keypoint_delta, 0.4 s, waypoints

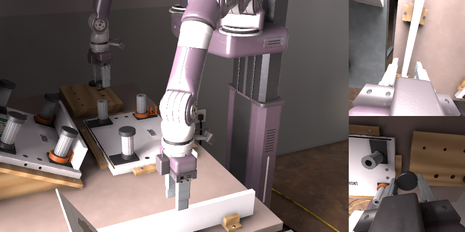R -269 528 1532, 0 100 1, -62 -1 78, 50. L 11 558 810, 0 100 0, -41 0 91, 43. Base. Camera 671, 0 40 92, 100 -1 0

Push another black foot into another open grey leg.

R514480413492500505509501493 L500500500 B500500500
